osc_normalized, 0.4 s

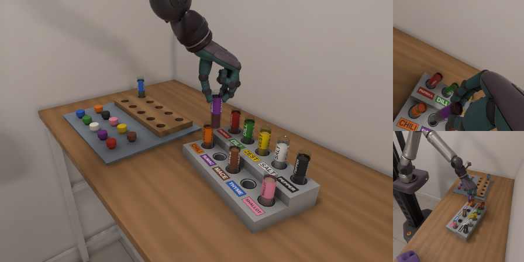R 616 2 191, 0 0 -100, 96 -29 0, 18, tips 15 29 125, 24 61 126, 6 62 125, -10 43 56, -22 42 51. Base. Camera 184 -438 435, 57 67 -48, 77 -64 2

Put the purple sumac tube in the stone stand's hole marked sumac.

[0.003, -0.057, -0.307, 0.000, 0.003, -0.010, 0.94, 0.000, 0.000, 0.000, -0.002, -0.006, -0.003, 0.000, 0.000, 0.000, 0.000, 0.000, 0.000, 0.000, 0.000, 0.000, 0.000, 0.000, 0.000]
